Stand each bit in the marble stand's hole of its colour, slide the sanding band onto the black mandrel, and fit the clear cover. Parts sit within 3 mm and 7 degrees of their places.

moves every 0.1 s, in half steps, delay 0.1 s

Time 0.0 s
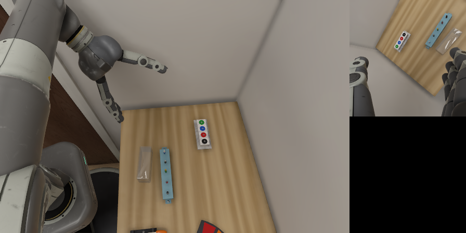C560 R475618340559579485428543445152t500408676i530590678m500590678r470590678e454558254

hold
Ri500503499r500503499
Ri500513494r500513494
Ri500520490r500520490
Ri500527483r500527483
Ri500521485r500521485
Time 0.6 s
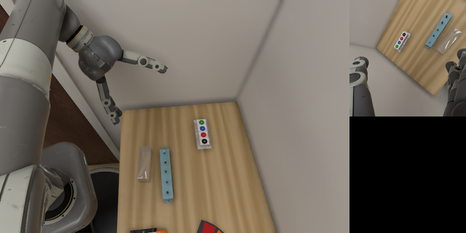C560 R475618340559579485428543445152t500408676i530606671m500590678r470606671e454558254

Ri500514489r500514489
Ri500507494r500507494
hold
hold
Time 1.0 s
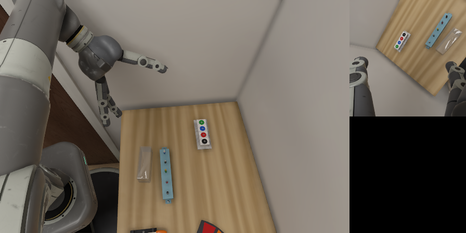C560 R475618340559579485428543445152t500407676i530624658m500590678r470624658e454558254

hold
R502504498500502502500
R505510493499508504500
R508514486500512508500
R509520482500516510500
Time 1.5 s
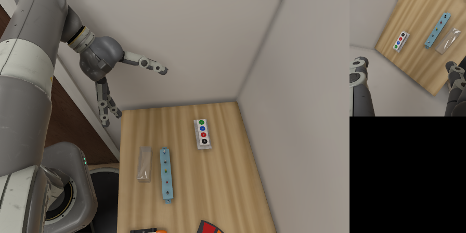C560 R476619339557580483426541447152t500407676i530625657m500590678r470625657e454558254

R512526475498520513500e498500498
R513530473499526515500e496498499
R512532469499530516500
R514534465498534521500e504502499
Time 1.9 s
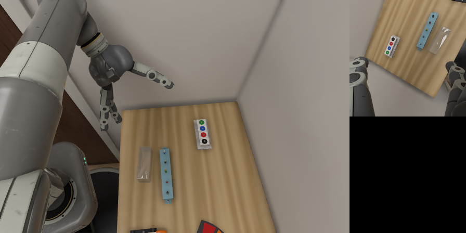C560 R478625334546585474415534459152t500407676i530625657m500590678r470625657e454559254

R511536461498540521500
R508536458498544521500e502502498
R508536456498546523500e499500496
R508536456499550525500e501502496
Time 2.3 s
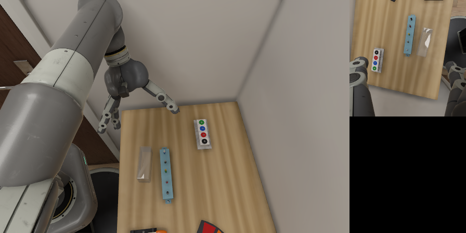C560 R479633326523590463403519486152t500407676i530625657m500590678r470625657e455559254

R506534456499554525500e505504495
R504530456496556523500e505504495
R504528458496558523500e503504495
R505524462496560523500e503504493
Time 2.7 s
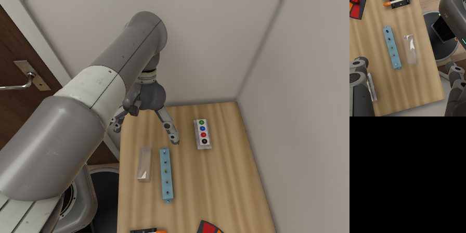C560 R480641316489590458404501527152t500407676i530625657m500590678r470625657e456560253

R507520464496562521500e502504491
R508518466496564521500e502504489
R510514468496564521500e500504490
R515510471496562521500e500502490
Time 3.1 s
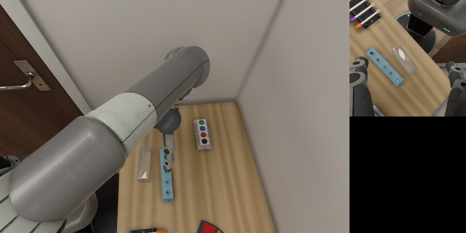C560 R480645308456584469429487569152t500407676i530625657m500590678r470625657e457561251

R519506472496562519500e500502490
R521506473495562517500e500502490
R523504473495560517500e498502490
R527502472495556517500e498504490
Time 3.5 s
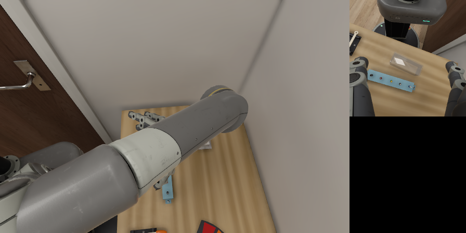C560 R484647302434575494472482594152t500407676i530625657m500590678r470625657e457562248

R531500472495554515500e498504490
R533498471496550513500e498502490
R531498472498546513500e498500490
R531498472498544513500e496502491
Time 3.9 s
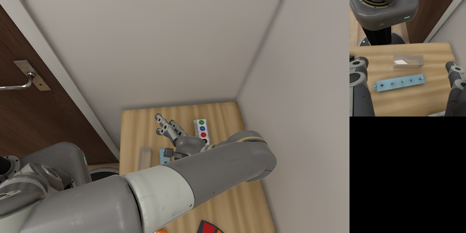C560 R490647297428567521515485598152t500407676i530625657m500590678r470625657e456562246

R531498472496540511500e497502493
R530498474498536509500e497500493
R526498477497532507500e497498493
R520498478497526507500e497500494
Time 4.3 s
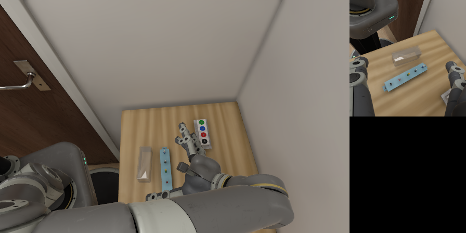C560 R498646291433561542546489588152t500407676i530625657m500590678r470625657e456563244

R517496481499520504500e497500496
R513496485501516504500e498500498
R510498488500510502500
R505500495500506500500
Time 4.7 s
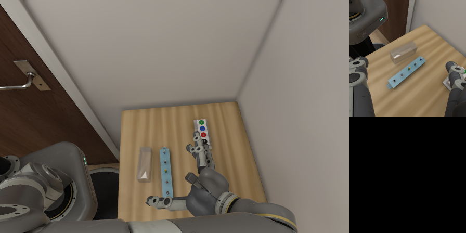C560 R502645287439559553561493579152t500407676i530625657m500590678r470625657e455563243

hold
hold
hold
R496502503498506500500t500505500m500495500
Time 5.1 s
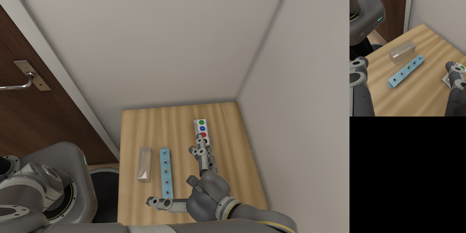C560 R502645286440559555563493577152t500407676i530625657m500590678r470625657e455562243

R491504506498514500500t500512500m500488500
R491506506500518500500t500511500m500489500
R491506504500518500500t500510499m500490499
R493508503500518500500t500508499m500489499
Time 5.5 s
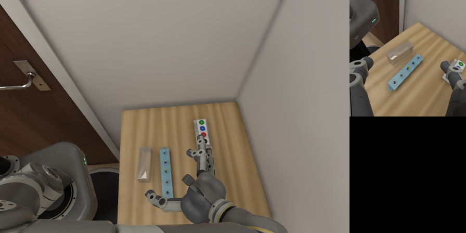C560 R501646287446559560571493570136t500419676i530625657m500578679r470625657e452560244

R491508506498520500500t500507500m500489500
R493510503498520500500t500506500m500488500
R493512503500518500500t500507500m500487500
R493514503500518500500t500507500m500488500
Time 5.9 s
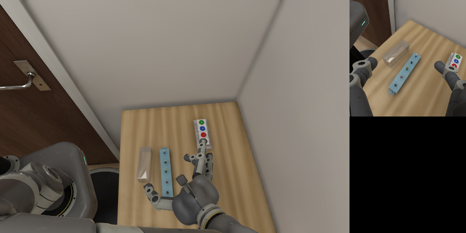C560 R499649289455559567580494559114t500427676i530625657m500564678r470625657e447557247

R492514502498518500500t500508499m500488500
R492514502498518500500t500509499m500488500
R494516501500518500500t500509500m500488500
R494516501500518500500t500509500m500488500
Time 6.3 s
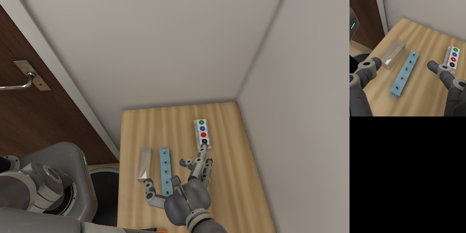C560 R498652289464559572588495547089t500436676i530625657m500549678r470625657e443555249

R494518501500518500500t500510500m500488500
R494520501498518500500t500510500m500488500
R494520499498518500500t500510500m500488500
R494522499500518500500t500512500m500488500
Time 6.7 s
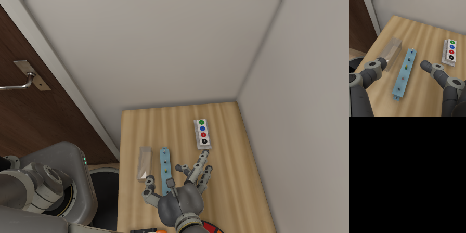C560 R497656290475559576594496535064t500447676i530625657m500534678r470625657e439553250

R494524499500518500500t500512500m500488500
R495524497498518500500t500512500m500495500
R495524497498518500500t500512500m500495500
R495526497500518500500t500512500m500497500
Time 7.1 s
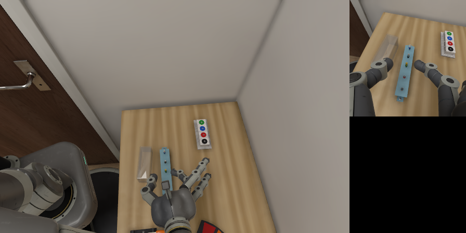C560 R496661289485560579598496521040t500460676i530625657m500523678r470625657e437552251

R495528497500518500500t500512500m500497500
R493528497498518500500t500513500
R495526497498516500500t500503499i500499501m500494498r500499501
R497520496498512500500t500508497i500495505m500484494r500495505
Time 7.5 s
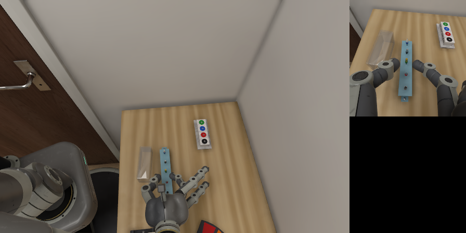C560 R495668289496560580600497508023t500474676i530625657m500520678r470625657e436552251

R497514496500508500500t500502500i500501500m500498500r500501500
R498506498500504500500t500509498i500497503m500493498r500497503
Rt500500501i500502498m500509503r500502498
Rt500500501
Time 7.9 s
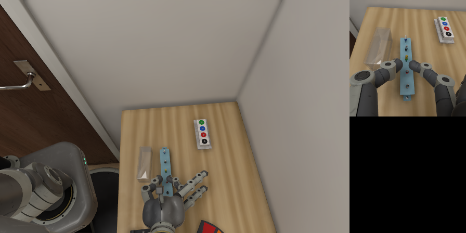C560 R495670288500560580600497502009t500479674i530622659m500511676r470622659e436552250

hold
R500502502i500503497r500503497
R504514501500502500500
R506526501
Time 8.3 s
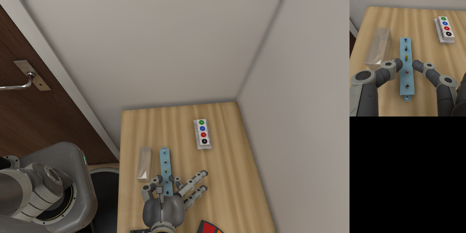C560 R495671288500560580600497502018t500478676i530622659m500519678r470622659e436552250

R506532501500502500500
R504534501500502498500i500504496r500504496
R500528500
R500518500
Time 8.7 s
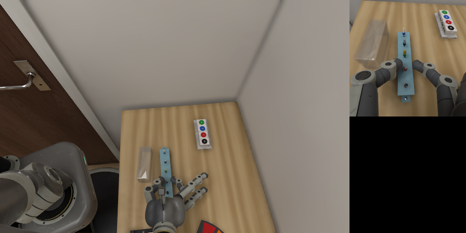C560 R496678289501560580600497501018t500478676i530622659m500519678r470622659e441555246

R500508500
hold
hold
R498502498
R495502497
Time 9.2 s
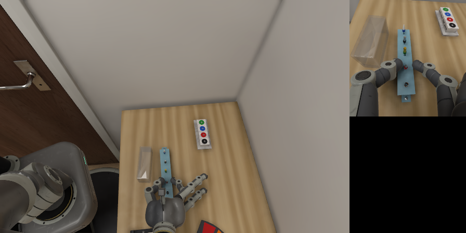C560 R496680288501560580600496501018t500478676i530622659m500519678r470622659e442556245

R496502499500498500500
R498500500
hold
hold
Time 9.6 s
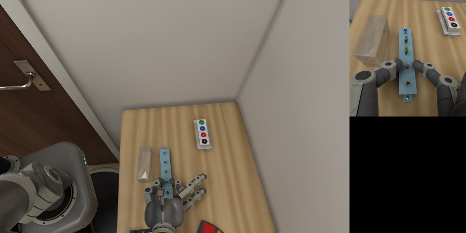C560 R495680288501560580600496502018t500478676i530622659m500519678r470622659e442556244

Rt500504500i500502498m500496500r500503498
Rt500505500
Rm500495500
Rt500505500i500503497m500495500
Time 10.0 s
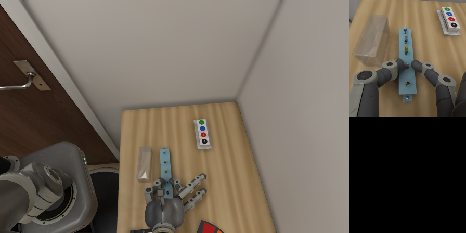C560 R495680288501560580600496502012t500481676i530621660m500516678r470624658e442556245

Rt500505500m500496500
Rt500505500m500495500
Rt500505500m500495500
Rt500501500m500499500
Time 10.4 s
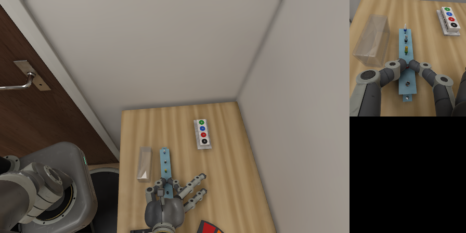C560 R495680288501560580600496502003t500486676i530620661m500512678r470625657e442556245

Rt500503498i500503497m500495497r500498502
Rt500505497i500499501m500490495r500493506
R500498500t500507497i500495504m500489495r500493506
R500486500i500493505r500492506
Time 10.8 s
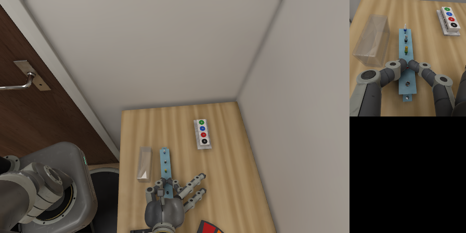C560 R495680288501560580600496502001t500487675i530619662m500510677r470621660e442556245

R502474502i500492506r500492506
R513466516i500492505r500492506
R525462534i500492505r500492505
R541468553r500492505
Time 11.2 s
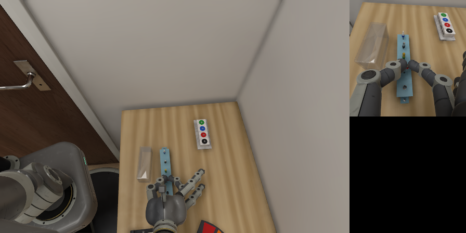C560 R497674290501560580600496502000t500487675i530609669m500510677r470611667e439554248

R552476567500498500500i500493504m500489496r500492505
R559484574r500492505
R559490576500498500500i500495503r500492504
R557492577500496500500e539516503
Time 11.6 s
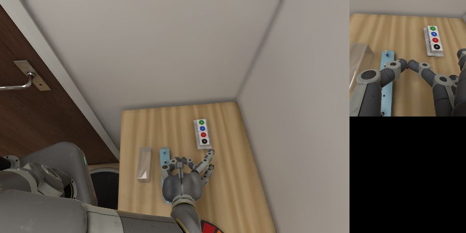C560 R509669306499560580600497504000t500487675i530601674m500510678r470601673e443553253

R559494576
R559498576502500498500i500499500r500497501
R557504577502498498500
R554510569
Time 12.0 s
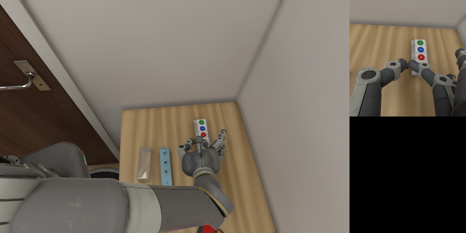C560 R522668323497560580600497506000t500487675i530599675m500510678r470596676e452558254

R548516560i500497501
R532522539
R516524517i500496501
R507514503
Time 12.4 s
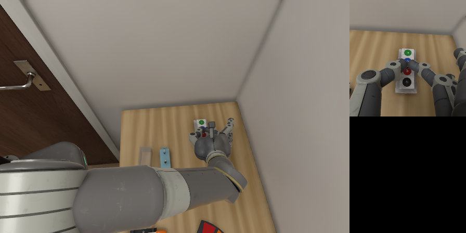C560 R531672334496560580600497507000t500487675i530596676m500510678r470595676e463564257

R502506500
hold
hold
R498504502498500500500
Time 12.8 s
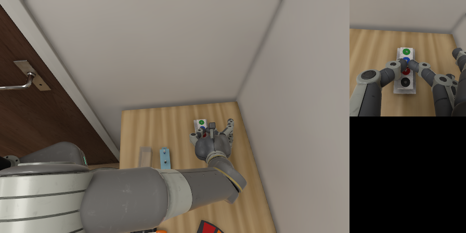C560 R531673334497560580600496506000t500487675i530594676m500510678r470595676e464565256

R499508504
R498510502498500498500
R500512500
R500516500
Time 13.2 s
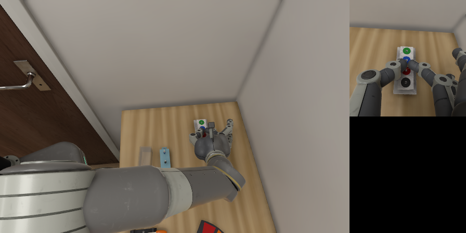C560 R531675335497561579600496507000t500487675i530594676m500510678r470595676e465565257

R500520500
R500516500
R500508500
R500504500
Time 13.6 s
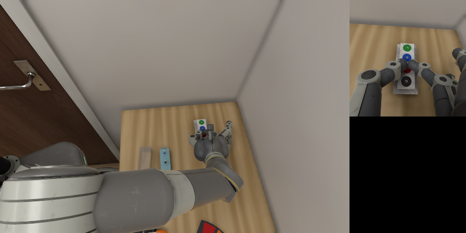C560 R531679335497561579600496507000t500487675i530594676m500510678r470595676e467567256

hold
hold
hold
hold
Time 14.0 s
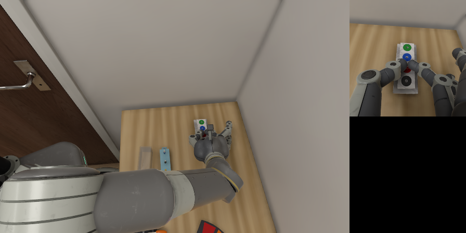C560 R531679335497561579600496507000t500487675i530594676m500510678r470595676e467567256

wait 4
Rt500505498m500492497
Rt500502499m500497499
Rt500499500m500501500
Rt500498500m500502500
Rt500496500m500503500
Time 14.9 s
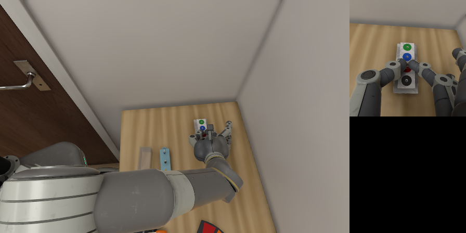C560 R531679335497561579600496507003t500486676i530594676m500512678r470595676e467567256

R500500500t500496500m500504500
Rt500493500i500514493m500508500r500514493
Rt500495500i500517491m500506500r500520489
Ri500520488r500520488
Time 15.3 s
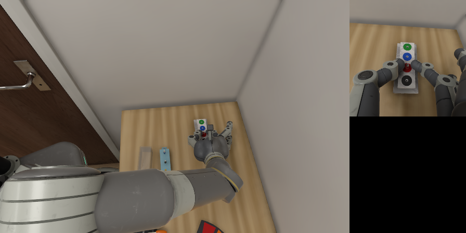C560 R531679335497561579600496507014t500480676i530601673m500518678r470603673e467567256

Ri500514490r500515489
Ri500511492r500510492
Ri500508494r500507494
R498496500
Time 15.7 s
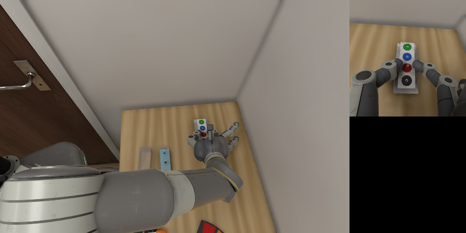C560 R531679335497561579600496507018t500478676i530620661m500520678r470621660e467567256

R495480497i500504497
R490464490500498500500
R472458469500494500500r500501499
R451460448500492500500
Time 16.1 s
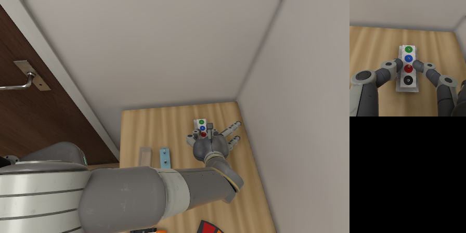C560 R529674333497561579600496508018t500478676i530625657m500520678r470624658e464564257

R437470435500488502500
R430480430500484502500
R431492426502482502500
R429500426502482502500
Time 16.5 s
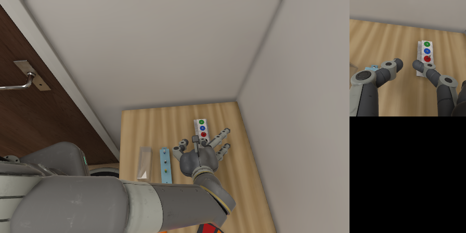C560 R515668318490561578599496516018t500478676i530625657m500520678r470624657e452558255

R429512426500482502500
R432522430500484502500
R442536440500486502500
R454548454500490502500
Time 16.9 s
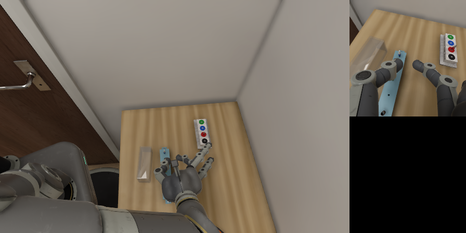C560 R500671303481561577596495527018t500478676i530625657m500520678r470625657e446556251

R475546474500494502500
R492536491
R498520498
hold
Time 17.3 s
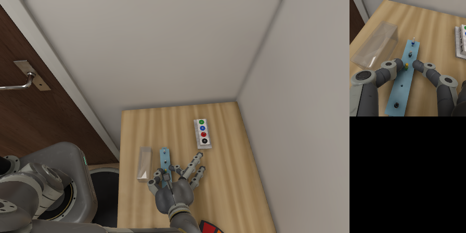C560 R495680298478560577595496530018t500478676i530625657m500520678r470625657e450559245

hold
hold
Rt500504500m500496500
Rm500495500
Rt500504500m500495500
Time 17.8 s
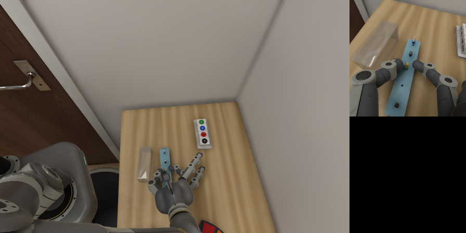C560 R495680298478560577595496531017t500479676i530625657m500519678r470625657e450559245

Rt500504500m500495500
Rt500504500m500495500
Rt500504500m500495500
Rt500504500m500495500
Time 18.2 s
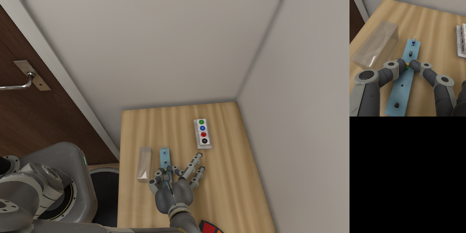C560 R495680298478560577595496531006t500484676i530625657m500513678r470625657e450559245

Rt500501500m500497499
Rt500503498i500498502m500493496r500497503
Rt500506497i500494506m500489494r500493506
R500498500t500507497i500492506m500489495r500493506
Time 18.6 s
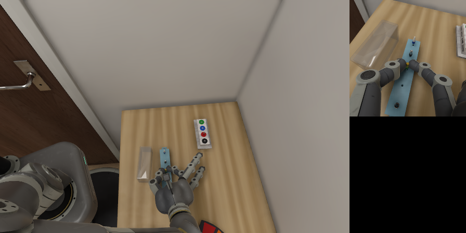C560 R495680298478560577595496531003t500485676i530625657m500511678r470624657e450559245

R500486500i500492506r500492506
R503472504i500492506r500492506
R514464518i500492505r500492506
R528464537500502500500i500492505r500492505
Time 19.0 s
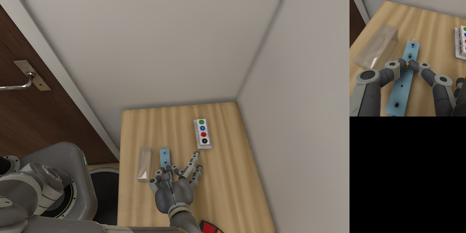C560 R495677298478560577595496531001t500485675i530615665m500510677r470615665e448558247

R540470560500504500500i500492505r500492505
R549478576500506500500i500492505r500492505
R556484581500508500500t500507497i500492505r500492504e525508514
R556488581502510500500i500492504e529512513
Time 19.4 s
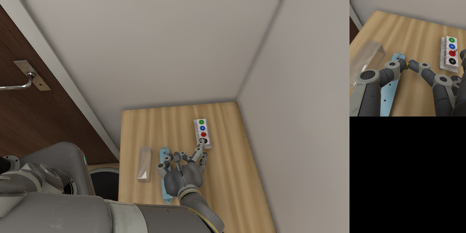C560 R504670310480561577596496528001t500485675i530605671m500510677r470605672e449557252

R556492581502510500500e532512518
R557496583500510500500i500496502r500495502e533514522
R557500585500510498500
R557504583502510498500
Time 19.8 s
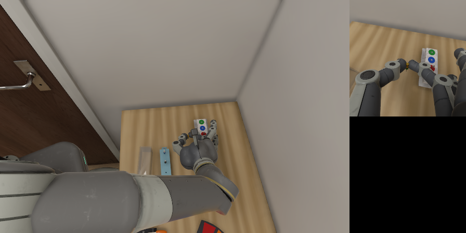C560 R516668328484560578597497522001t500486675i530597675m500510678r470598675e457560256

R554510577502508498500
R547516566500506498500
R533522545
R516524521
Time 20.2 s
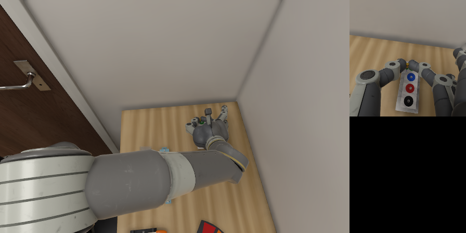C560 R528670345488560579598497518001t500486675i530596676m500510678r470595676e466565261

R507516505
R502504500
R500500500500502500500
hold
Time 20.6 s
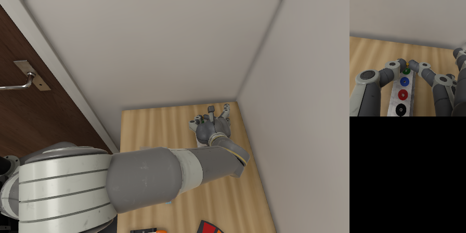C560 R530673348489560579599496517001t500486675i530596676m500510678r470595676e470568262

hold
R499502504
R499504506
R499504506
